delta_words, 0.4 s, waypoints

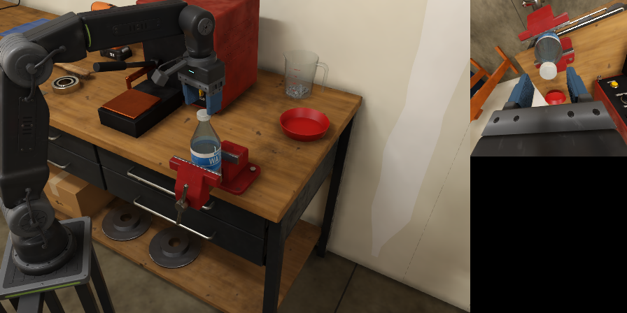R -73 484 807, 1 100 0, -75 0 66, 58. Camera 767, 0 62 78, 100 0 0

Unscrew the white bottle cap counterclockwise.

R down 24 near 1 close 40
